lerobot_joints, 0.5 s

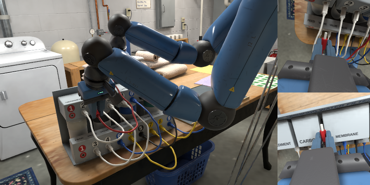R joints -37 38 80 -22 -107 62, 591 72 252, 34 -19 -92, -54 -84 -3, 14. L joints 16 13 112 23 -107 -38, 538 258 207, 35 -29 -89, -54 -84 6, 13. Torso joints 698. Base. Camera 133 763 485, 42 -84 -33, -90 -43 -5
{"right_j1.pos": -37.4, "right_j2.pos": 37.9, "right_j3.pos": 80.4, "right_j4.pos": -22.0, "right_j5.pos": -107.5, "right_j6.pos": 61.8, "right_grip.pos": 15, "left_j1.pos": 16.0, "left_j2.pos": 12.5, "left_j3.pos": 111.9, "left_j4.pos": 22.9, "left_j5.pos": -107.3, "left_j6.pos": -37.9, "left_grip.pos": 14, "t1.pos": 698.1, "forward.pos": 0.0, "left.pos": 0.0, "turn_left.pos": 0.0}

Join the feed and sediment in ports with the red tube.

{"right_j1.pos": -37.1, "right_j2.pos": 37.6, "right_j3.pos": 81.2, "right_j4.pos": -21.9, "right_j5.pos": -107.8, "right_j6.pos": 61.6, "right_grip.pos": 0, "left_j1.pos": 15.6, "left_j2.pos": 12.6, "left_j3.pos": 112.3, "left_j4.pos": 22.8, "left_j5.pos": -107.8, "left_j6.pos": -37.4, "left_grip.pos": 0, "t1.pos": 698.1, "forward.pos": 27.3, "left.pos": 53.1, "turn_left.pos": 0.0}
